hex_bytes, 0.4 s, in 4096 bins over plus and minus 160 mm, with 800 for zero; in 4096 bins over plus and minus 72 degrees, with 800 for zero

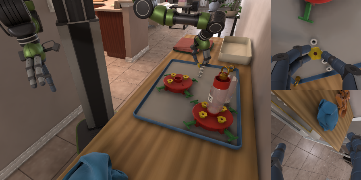R -308 281 448, 32 76 -57, 22 -64 -74, 126, tips 0 -75 146, 12 74 147, -12 74 147. L 345 416 838, 9 100 -3, -52 7 85, 21, tips 0 20 145, 12 -18 147, -12 -18 147. Base. Camera 510, -3 57 82, 100 5 0

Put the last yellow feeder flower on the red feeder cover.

802802805800800800000800800800800800800800800800B1068379C7B587DB00F30800800800800800800800800800800800800
